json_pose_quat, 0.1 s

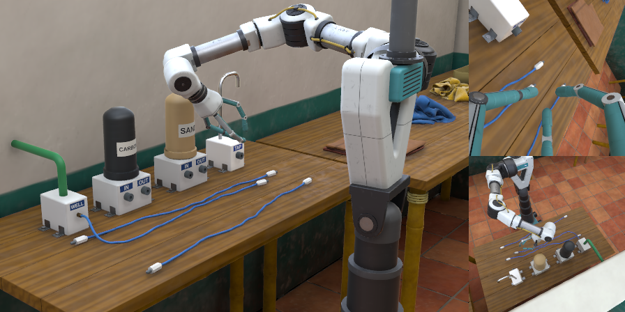R 552 -291 174, -23 -69 -69, -93 -6 36, 30, tips 0 -22 200, 19 11 200, -18 11 200. Camera -509 1387 758, 51 -80 -31, -84 -54 0
{"arm": {"position": [0.552, -0.291, 0.174], "rotation": [0.367, 0.715, -0.578, 0.140], "gripper": 0.030, "thumb": [0.000, -0.022, 0.200], "index": [0.019, 0.011, 0.200], "middle": [-0.018, 0.011, 0.200]}}

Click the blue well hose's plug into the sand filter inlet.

{"arm": {"position": [0.552, -0.291, 0.145], "index": [0.019, 0.010, 0.200]}}
